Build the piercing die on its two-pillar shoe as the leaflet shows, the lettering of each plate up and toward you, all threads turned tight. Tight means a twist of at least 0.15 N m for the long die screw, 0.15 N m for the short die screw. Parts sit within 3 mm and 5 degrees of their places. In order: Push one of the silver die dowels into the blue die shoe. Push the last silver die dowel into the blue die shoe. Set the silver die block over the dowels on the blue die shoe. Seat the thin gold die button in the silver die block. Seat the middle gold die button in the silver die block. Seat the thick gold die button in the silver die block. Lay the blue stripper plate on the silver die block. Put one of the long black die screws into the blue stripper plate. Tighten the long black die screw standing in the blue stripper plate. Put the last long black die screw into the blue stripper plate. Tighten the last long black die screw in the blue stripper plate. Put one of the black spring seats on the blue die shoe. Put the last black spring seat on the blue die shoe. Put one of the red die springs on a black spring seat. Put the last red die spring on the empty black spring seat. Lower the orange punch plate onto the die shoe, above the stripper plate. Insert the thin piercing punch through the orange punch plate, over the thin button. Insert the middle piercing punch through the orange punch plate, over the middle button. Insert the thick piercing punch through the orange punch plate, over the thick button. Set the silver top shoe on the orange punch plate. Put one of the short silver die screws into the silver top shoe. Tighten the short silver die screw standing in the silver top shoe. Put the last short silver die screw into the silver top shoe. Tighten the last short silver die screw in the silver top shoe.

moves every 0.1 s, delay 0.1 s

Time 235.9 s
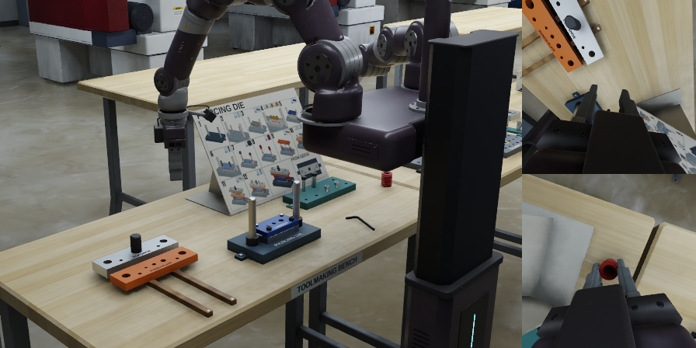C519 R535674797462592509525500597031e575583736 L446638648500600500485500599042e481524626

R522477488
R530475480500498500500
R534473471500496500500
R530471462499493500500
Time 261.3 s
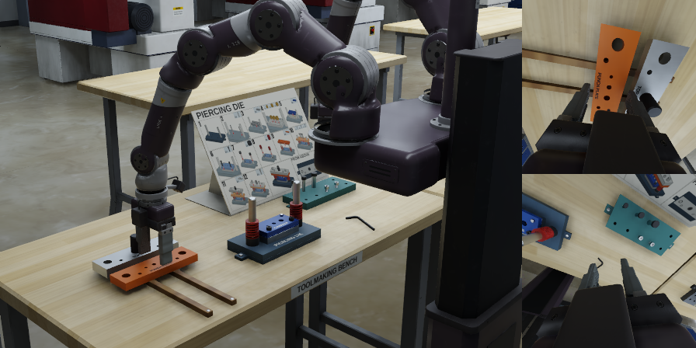C519 R540638701500600499514501599043e561518676 L438671604500600500429500571067e470553590

R500501521501504500500
R500501509501502500500
hold
hold
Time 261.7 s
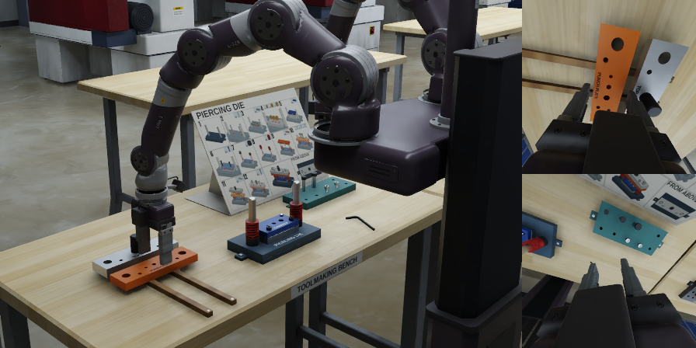C519 R540638709500600500520500598043e563521680 L438671604500600500429500571067e470553590

hold
L500501498500499500500
L500503497
L500505498
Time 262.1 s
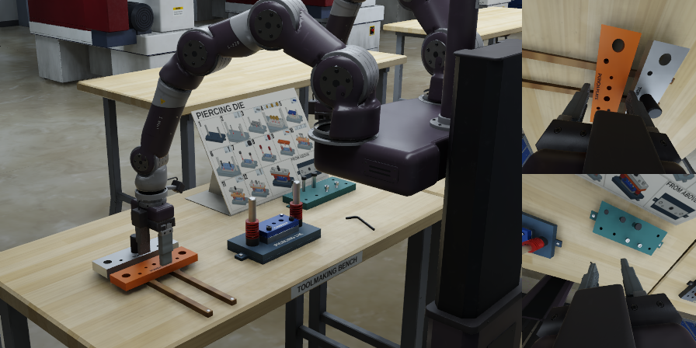C519 R540637708500600500520500598043e562521680 L438671604500600500429500570067e470553590

L501508499
L501511499
L501511499
L501510500
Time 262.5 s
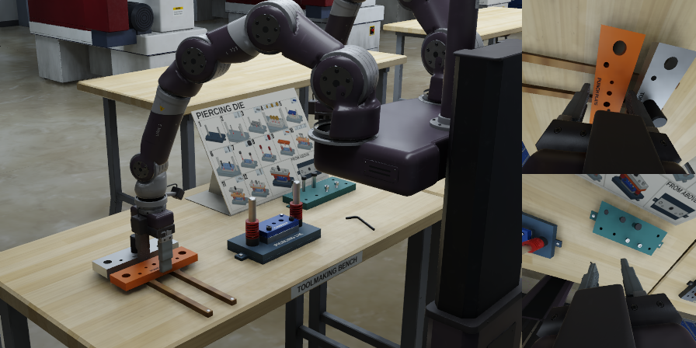C519 R540638708500600500520500598043e562521680 L438675603500600500429500570067e470556590

L501508500
L501504500
hold
hold
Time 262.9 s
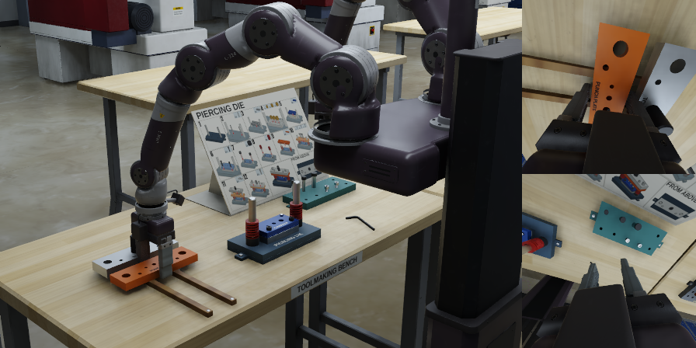C519 R540638708500600500520500598043e562521680 L438678604500600500429500570067e469560590

L501499499500500500460
L501499499500500500460
L501499499500500500460
L501499500500500500490
L501499500500500500490
L501499500500500500490
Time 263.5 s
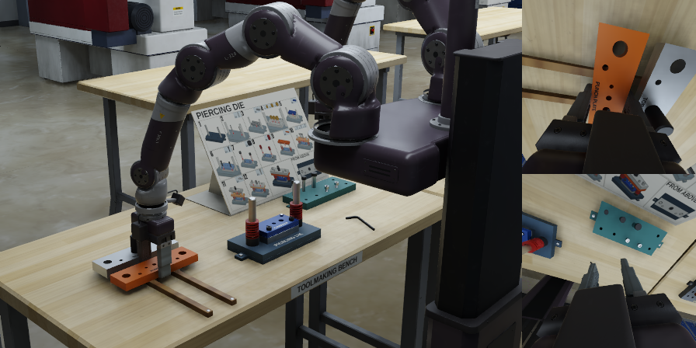C519 R540638708500600500520500598043e562521680 L438678604500600500429500570058e469560590

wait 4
L501491500
L504481502
L512472511
L523466521
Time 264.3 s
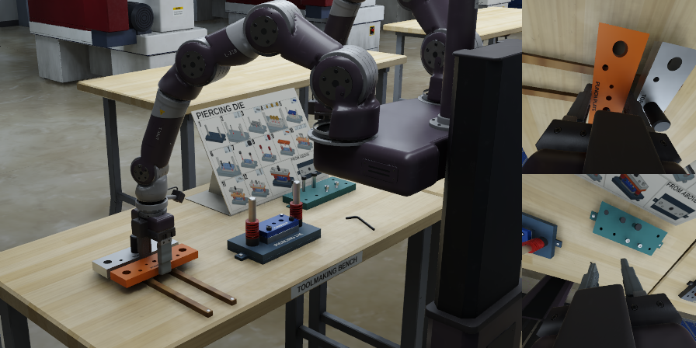C519 R540638708500600500520500598043e562521680 L438675604500600500429500570058e470557590

L531468530
L536473535
L539477537
L539478538
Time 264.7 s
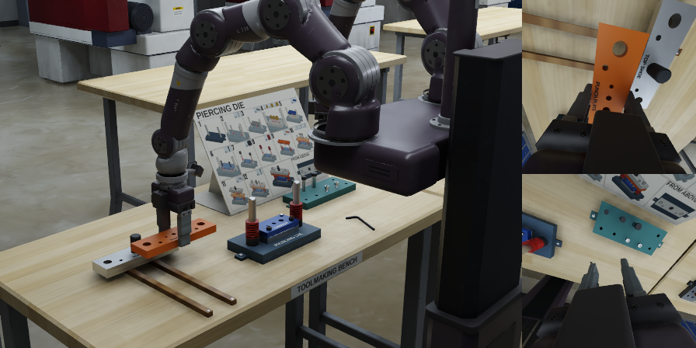C519 R540638708500600500520500598043e562520680 L450663615500600500428500570058e478544598

L539479537
L539478537
L539478537
L539478538
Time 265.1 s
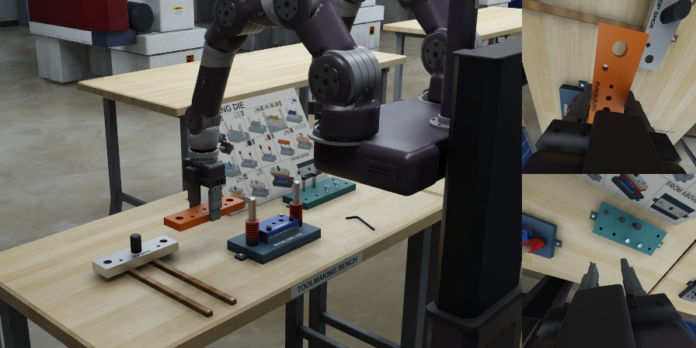C519 R540638709500600500520500598043e562520680 L467655631500600499429500570058e490536608

L539478538
L538478537
L537480535
L533483532
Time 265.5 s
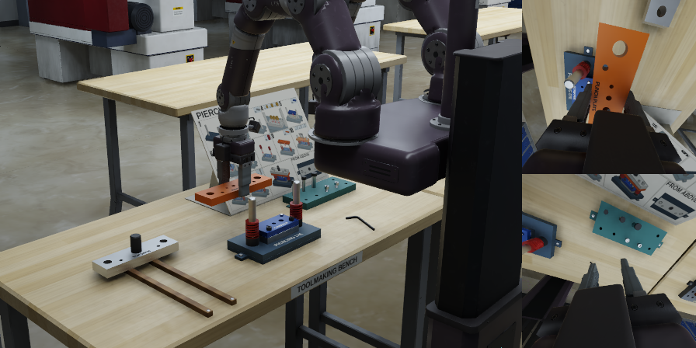C519 R540638709500600500520500598043e562520680 L483647647500600499428500570058e503530616

L524490522
L514496513
L507499506
L503499502
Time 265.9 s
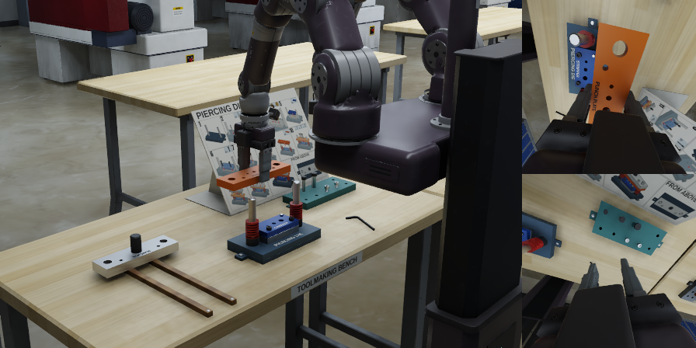C519 R540638709500600500520500598043e562521680 L494643657500600499429500570058e510529620

L501498500
L501497500
hold
hold
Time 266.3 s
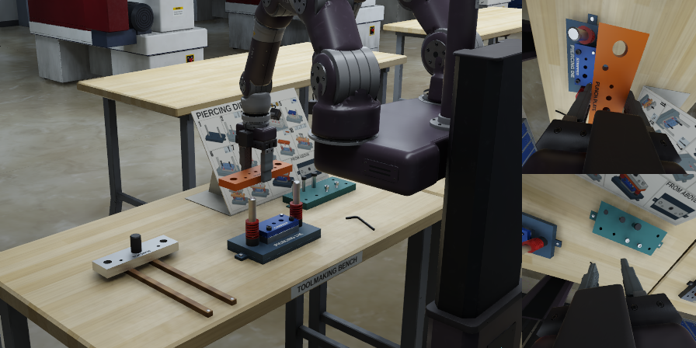C519 R540638709500600500520500598043e562520680 L494643658500600499429500570058e510529620

hold
R500499499
hold
L500498498
hold
L500498498
hold
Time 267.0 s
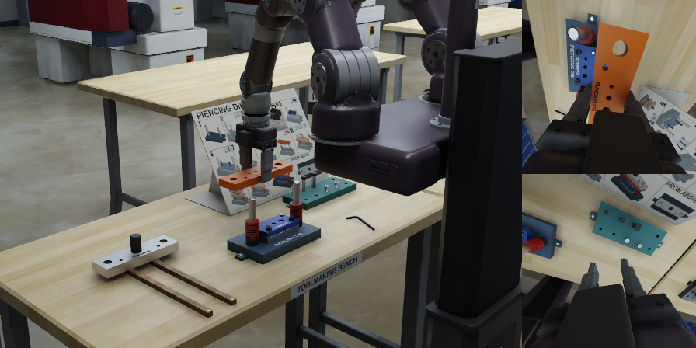C519 R540638709500600500520500598043e562521680 L494643658500600500429500570058e510529620

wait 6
L504498494
L509498489
L514499484
L516499482501501500500
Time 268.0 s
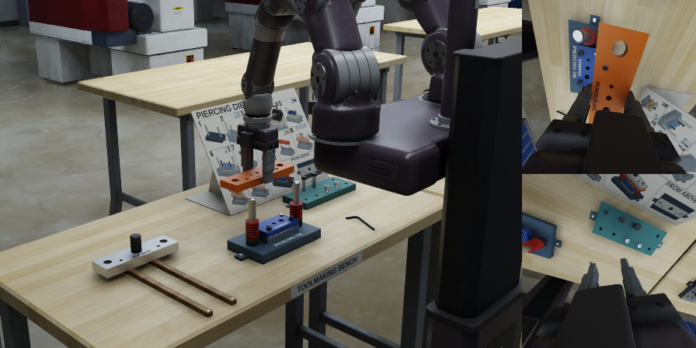C519 R540638709500600500520500598043e562521680 L496643656500600500429500570058e511528620

L518500480
L517499480
L514499484
L510499488
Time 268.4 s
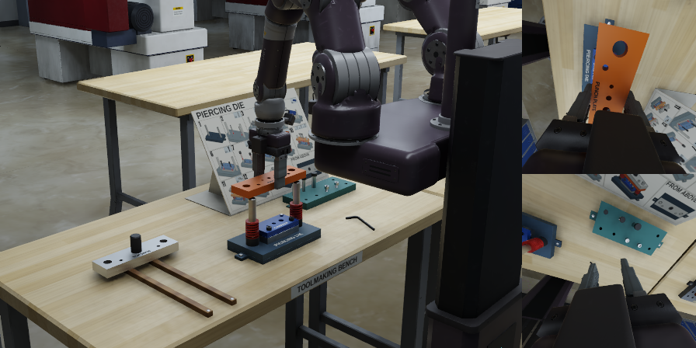C519 R540638709500600500520500598043e562521680 L503644648500600501429499571058e515525617

L505499494
L501500497
L500500499
L500501499
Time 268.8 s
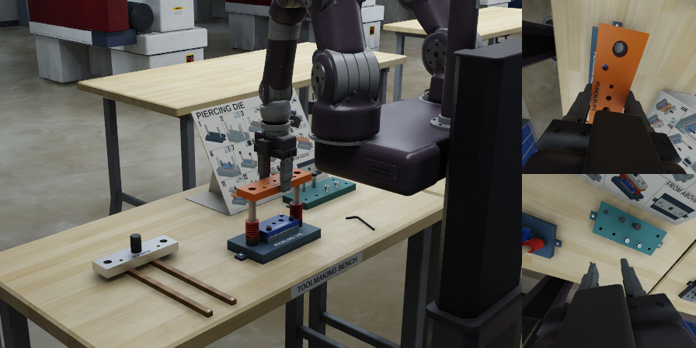C519 R540638709500600500520500598043e562521680 L505645645500600500429500571058e516524616

L501504499
L501508498
L500516498
L500523499
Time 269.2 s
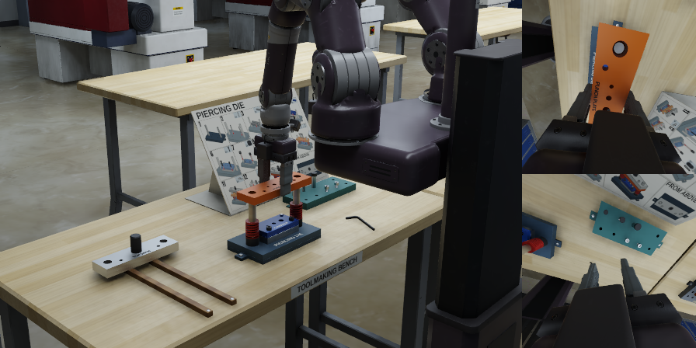C519 R540638709500600500520500598043e562521680 L505648645500600500429500570058e515527617

L500523499
L501519499
L501513499
L501508498
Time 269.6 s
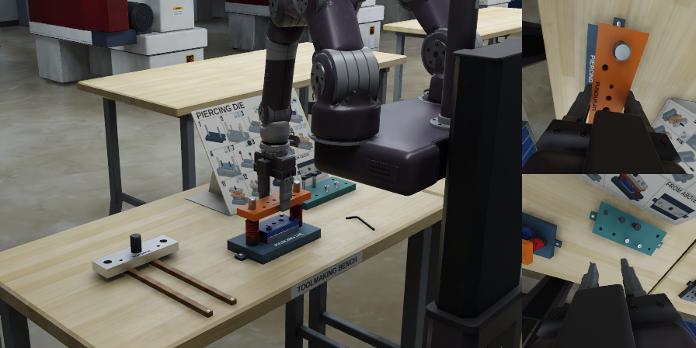C519 R540638709500600500520500598043e562521680 L505658645500600500429500571058e514535621

hold
L500500498
hold
hold
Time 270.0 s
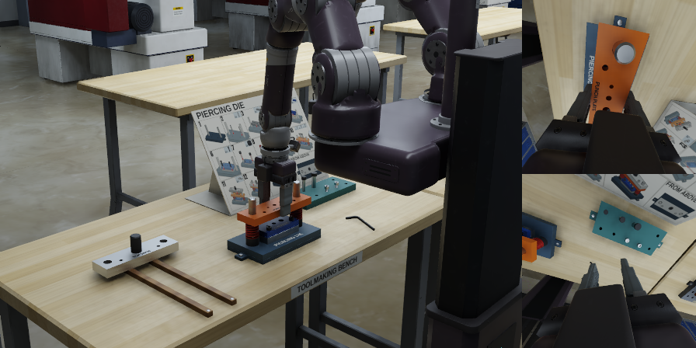C519 R540638709500600500520500598043e562521680 L505660645500600500429500570058e514537622

R495499500500499500500 L500501499500500500512
R489501502500498500485 L500500499
R481510505500496500500 L500493499
R473519508500494500500 L500483499
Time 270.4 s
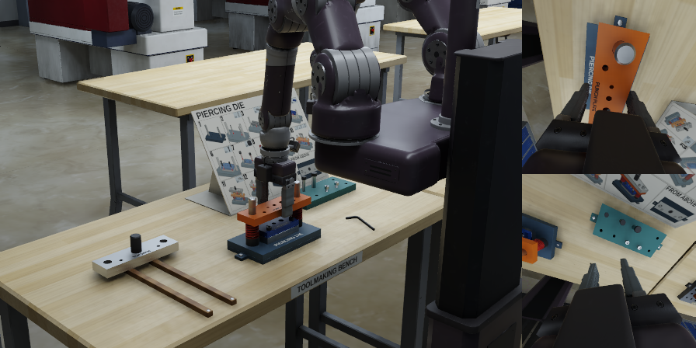C519 R538638709500600500519500598029e561522681 L505660645500600500429500570070e513538622

R468526510500491500500 L496474497500502500500
R466531509501489500500 L490468492500503500500
R471533507501490501500 L478468485500506500500
R479532505501492501500 L467471478500509500500
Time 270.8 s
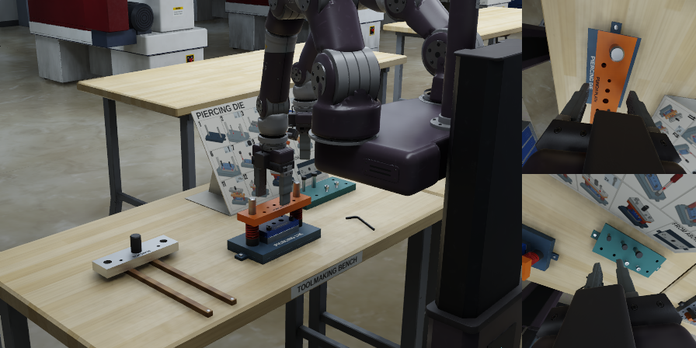C519 R525649714501600499507500600028e553536684 L503650644500600500431500572070e513529618

R489524502501495501500 L459479473499511500500
R495515500 L455486471499512501500
R499508500 L453491470499513501500
R501504499e500503501 L453493469499513501500e475500477
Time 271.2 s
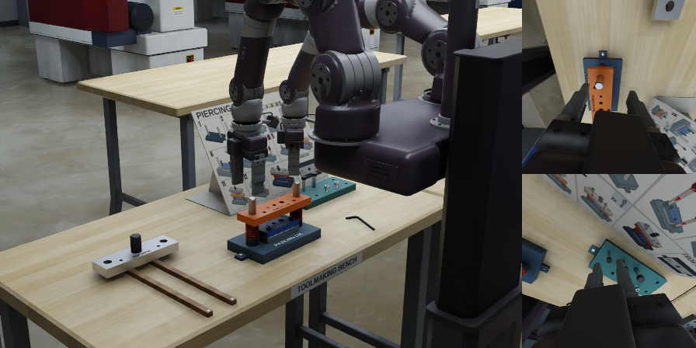C519 R519660715500600500499500600028e549547685 L487641634500600501442499582070e504521608

R501501499e499502503 L453494469499514501500
L453494470499514501500
R500499500500500500500 L453494470499513500500
L453495470499511501500
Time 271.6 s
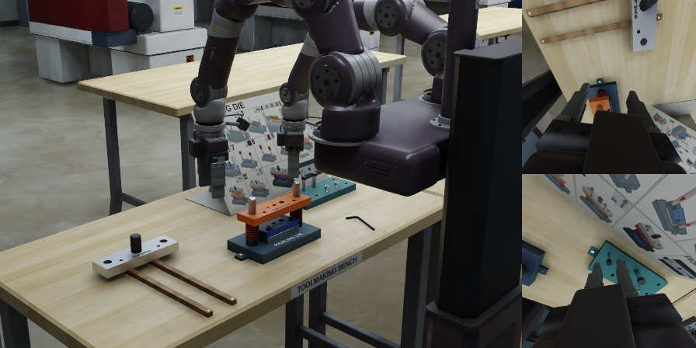C519 R519661715500600500499500600028e548548685 L467639622500600501460499592070e493521599

L456495472499509501500
R501499499 L461497475499508501500
L472501481500505501500
L483504488500503501500
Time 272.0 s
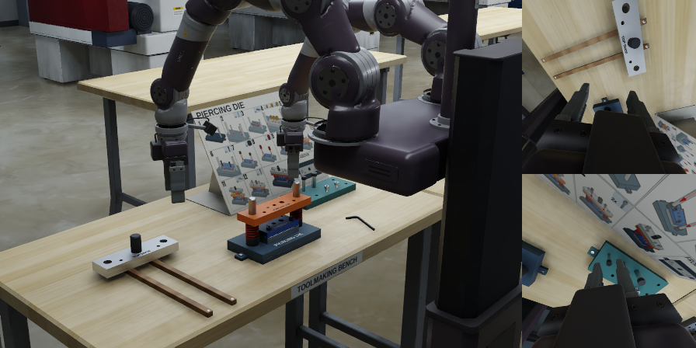C519 R519661715500600500499500600028e548548685 L448637611501600500473500596070e483523591

L492503494
hold
hold
hold
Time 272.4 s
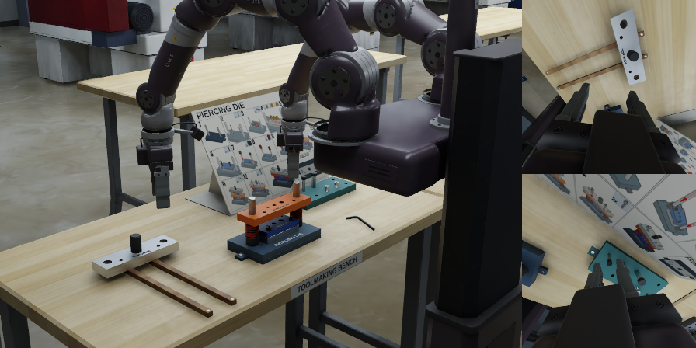C519 R519661715500600500499500600028e548548685 L443638608500600500476500597070e480525589

hold
hold
L502500500
hold
L502499500
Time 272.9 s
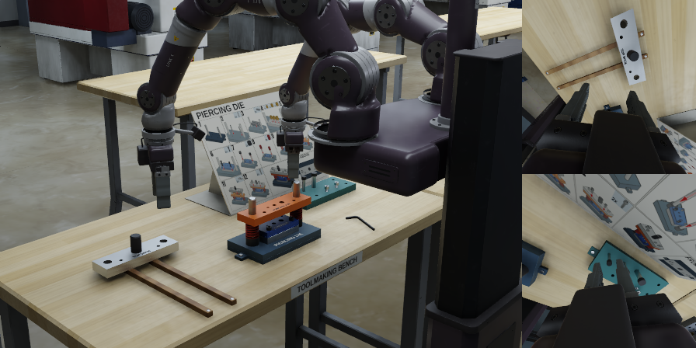C519 R519661715500600500499500600028e548548685 L443639608500600500476500597070e481525589

hold
hold
R501505500
R502511500
R502511500
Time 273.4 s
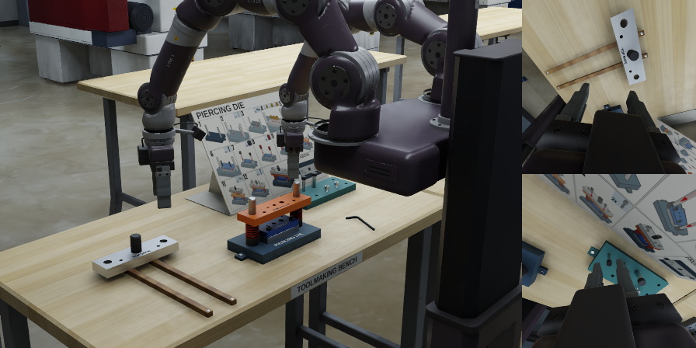C519 R519662715500600500499500600028e548549686 L443638608500600500476500597070e481525589

R501509499
hold
hold
hold
